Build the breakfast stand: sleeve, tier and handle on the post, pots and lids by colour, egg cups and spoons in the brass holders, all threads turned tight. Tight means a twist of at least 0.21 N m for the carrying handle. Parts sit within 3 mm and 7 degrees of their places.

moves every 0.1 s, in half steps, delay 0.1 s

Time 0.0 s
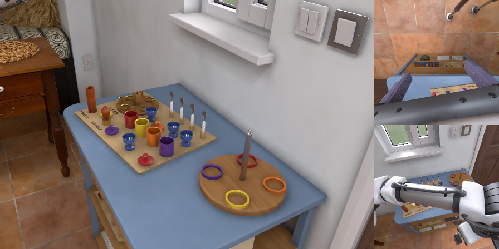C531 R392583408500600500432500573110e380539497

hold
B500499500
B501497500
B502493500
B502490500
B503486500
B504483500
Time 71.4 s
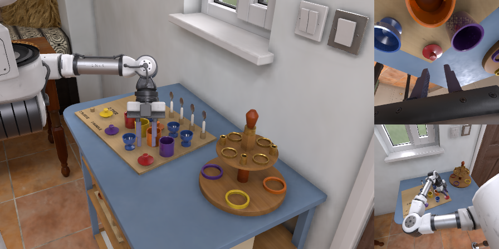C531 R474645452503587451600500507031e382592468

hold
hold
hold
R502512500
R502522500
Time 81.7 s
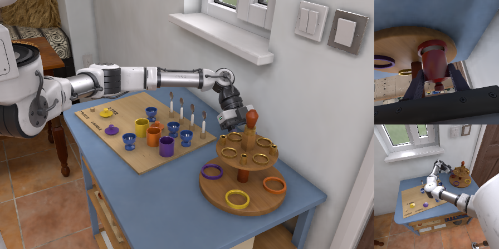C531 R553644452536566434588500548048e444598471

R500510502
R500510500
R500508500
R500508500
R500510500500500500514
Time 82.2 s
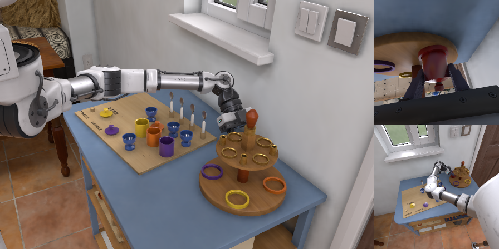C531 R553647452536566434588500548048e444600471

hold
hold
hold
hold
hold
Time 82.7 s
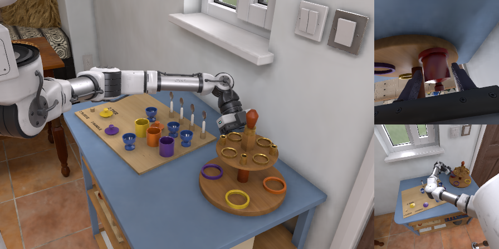C531 R553648452536566434588500548062e444601471

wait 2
R490488519
R476474542502500500468e485478511
R460460566504498502500e471466517
R448454575506498503500e463462517
R437448578506498503500e455462518
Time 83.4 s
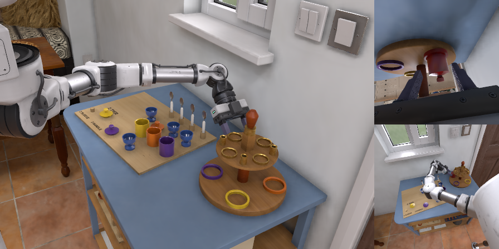C531 R546640464536568436587500549062e438595473

R428448575507498505500e449460517
R420452565509498505500e435464514
R415454556508498503500e431468512
R406458547506498503500e422472509
R399462537507498505500e414472504
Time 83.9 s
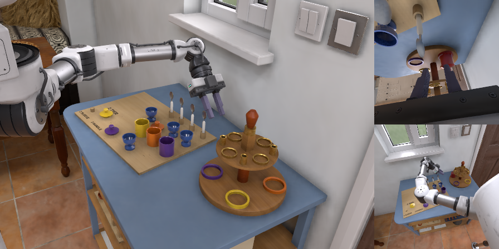C531 R524628480535574442586500551030e421586477

R394468528507496505500e405476498
R391474520507498505500e405480492
R389482518506498503500e402480487
R389490516506498503500
R387500516507498505500
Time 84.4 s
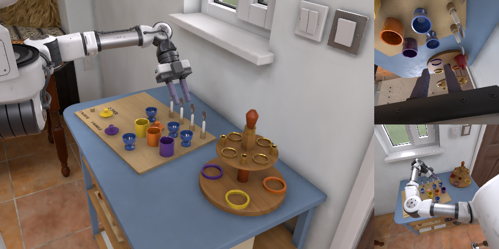C531 R496622485533578448585499553030e396581474

R387508518507498505500e413496472
R389520518507498505500e417498467
R389528518507498505500e423504465
R393538516507498505500e424508461
R395544517507498505500e434510462
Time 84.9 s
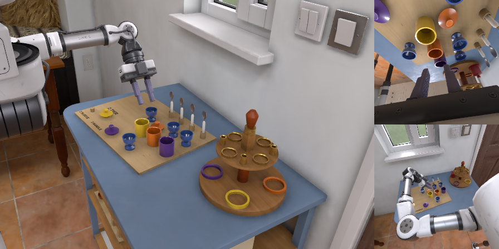C531 R467628489531583454583500555030e374581464

R397548515507498505500e438514459
R401552517506498503500e442512459
R413560514506498503500
R431556512504498504500
R456548506502500504500
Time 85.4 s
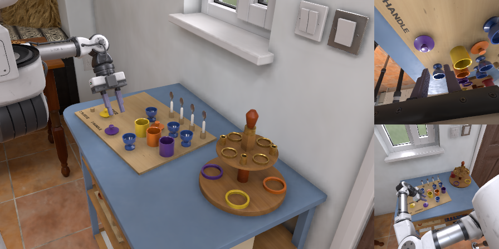C531 R443641493529586459582500557030e361586454

R476538504502500504500
R492522501
hold
hold
hold
R502512500
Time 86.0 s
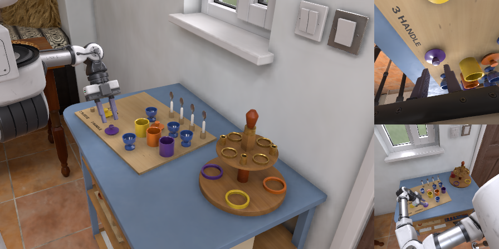C531 R440647493528587459582500557030e360588453

R502524500e502508500
R500530500e502510500
R500526502500500498478e500510498
R500520500
R500512500
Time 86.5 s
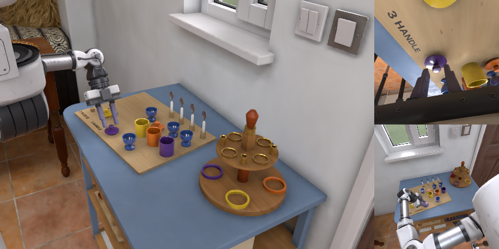C531 R440652493529587459582500557030e360591453

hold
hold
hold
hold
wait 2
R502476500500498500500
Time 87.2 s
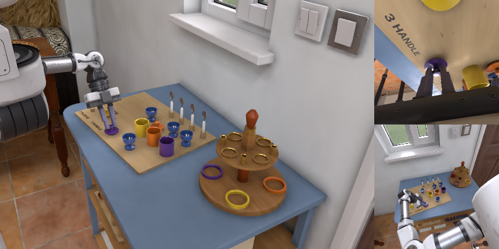C531 R440653493529587459582500557016e360591453

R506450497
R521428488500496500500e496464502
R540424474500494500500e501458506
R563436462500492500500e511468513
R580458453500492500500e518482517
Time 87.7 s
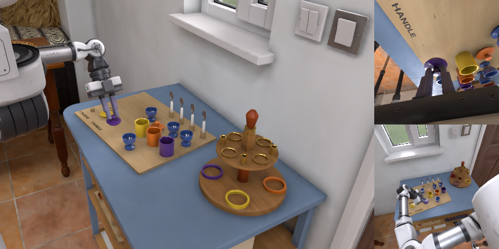C531 R445641491530587461580500560017e360585454

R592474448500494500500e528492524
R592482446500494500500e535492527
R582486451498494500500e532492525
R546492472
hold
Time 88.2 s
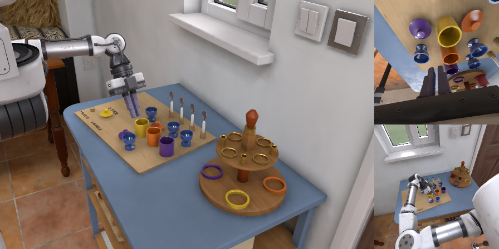C531 R468633477531587462576500565007e368581460

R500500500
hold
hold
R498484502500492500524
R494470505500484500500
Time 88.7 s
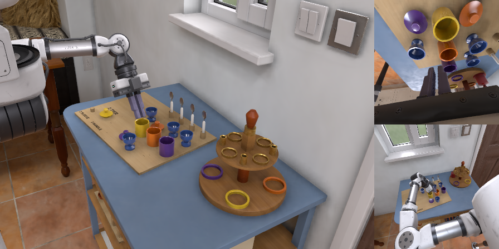C531 R469633477532587462576500565007e367581460

R479472512500474500500
R462488519500468500500e455486466
R448508527500466500500
R446526527500464500500
R458546522500464500500
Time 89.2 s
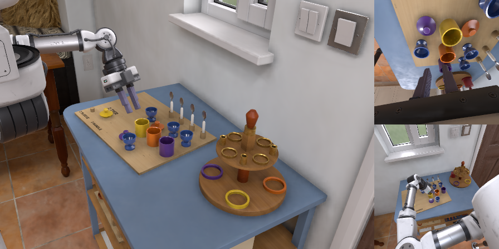C531 R460630482540587472557500582031e357580451

R471558517500464500500e467524465
R485560511500468500500e478522474
R493554507500474500500e484516481
R496544504500484500500e491516489
R498534502500490500500e495510494
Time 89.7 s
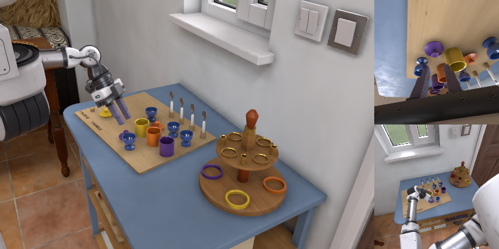C531 R454644485547587484532501595031e351585445

R500518500e500508498
Re500500500
hold
hold
R500510500
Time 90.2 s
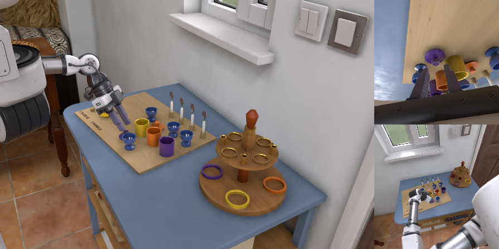C531 R454647485547587485529501596031e351586444

R500522500
R500528502
R500528502500500500477
R500520500
R500512500
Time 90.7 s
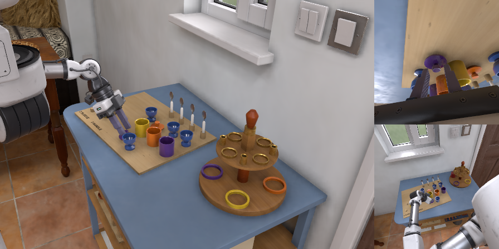C531 R454653485547587485529501596031e351589444

hold
hold
hold
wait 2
R500474500
R502444498e496470500
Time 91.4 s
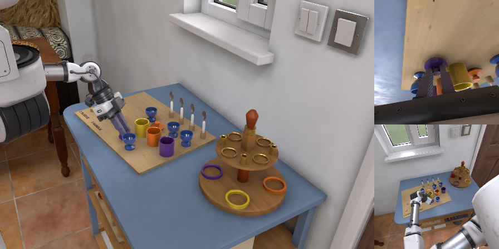C531 R454653485547587485529501596016e351589444

R507414489e492450499
R514402475500502500500e496446500
R527414447e498454500
R544440426500502500500e502466504
R563470418500502500500e522476522
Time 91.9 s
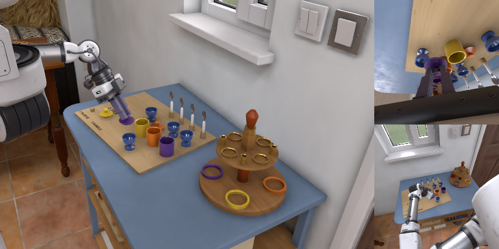C531 R459632478547587485530500595016e351577445

R582488426500504500500e540478543
R600500451e566484564
R608504476e587492575
R598522495500502498500e582502565
R576540499e569516548
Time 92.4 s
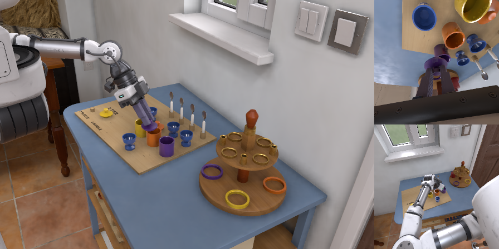C531 R482630464546587484532500595016e368573460

R542546502e541526526
R516538503e515522511
R500524502e504508502
Re502504500
hold
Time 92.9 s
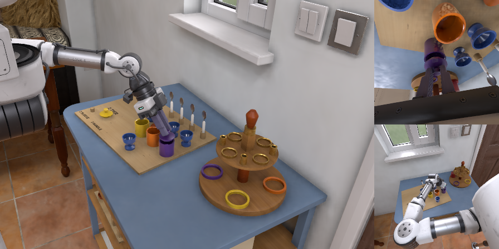C531 R490639465547587484532500595016e373577464

hold
hold
hold
R500502500
R500506500
R500510500
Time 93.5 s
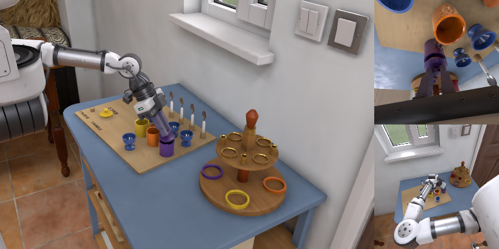C531 R490640465547587484532500595016e373578464

R498510500
R498510500
R500510500
R500508500500500500540
R500504500500500500540
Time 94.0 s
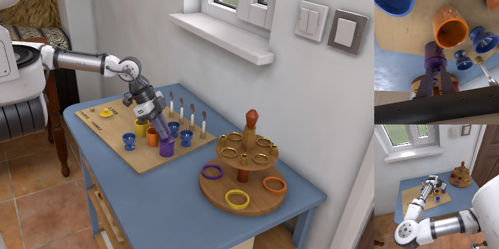C531 R490642465547587484532500595016e373580464

R500502500500500500540
R500502500500500500540
R500502500500500500540
R500500500500500500537
hold
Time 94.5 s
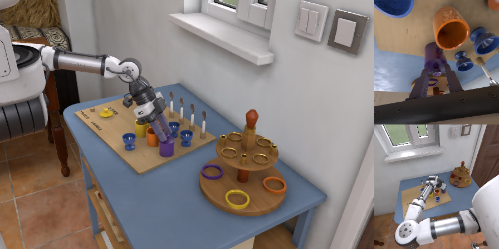C531 R490643465547587484532500595047e373580464

hold
hold
hold
hold
hold
R502514500
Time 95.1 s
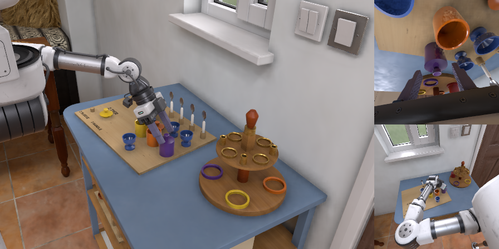C531 R490643465547587484532500595063e373580464

R504528500
R506536497e510512505
R504534498500500500476
R502524498
R502512500
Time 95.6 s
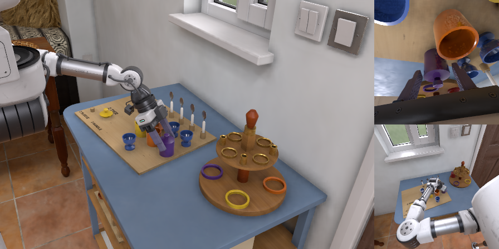C531 R491650465547587484532500595063e374582464

hold
R500502500
hold
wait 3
R502478498
R507456493
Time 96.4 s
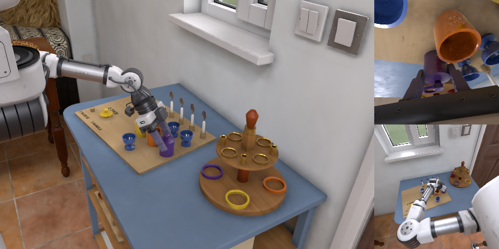C531 R491649464547587484532500595048e374583464

R530448475500502500500e523472514
R556456455500504500500e553474529
R575474441e575482535
R583490436500504500500e588492536
R584500434e595498534
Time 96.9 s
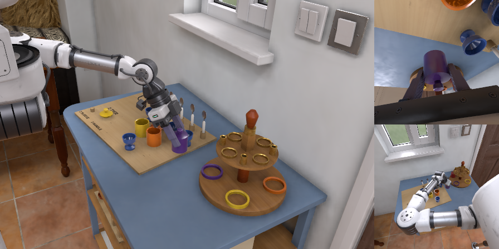C531 R505640453546587483535500594048e388577471

R582506434500504498500e599502527
R575512441e590504520
R564516450500502500500e582506515
R547514464e561506511
R530510477
